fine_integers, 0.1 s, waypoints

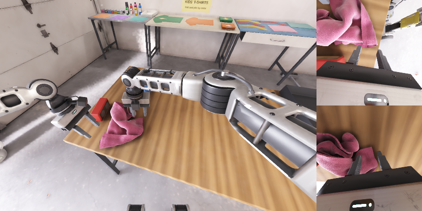R 476 93 62, 0 0 -100, -1 -100 0, 45. L 366 270 96, -11 -36 -93, -96 28 0, 46. Base. Head 0 48. Camera 119 0 518, 67 0 -74, 0 -100 0
47615,9266,6179,31383,-150,-7,4548,36617,27037,9582,16857,-22543,3238,4550,0,0,0,9,8393

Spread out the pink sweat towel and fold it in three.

47595,9285,6081,31392,-185,72,4548,36748,27154,9379,17249,-21911,3115,4550,-2,-1,6,9,8393
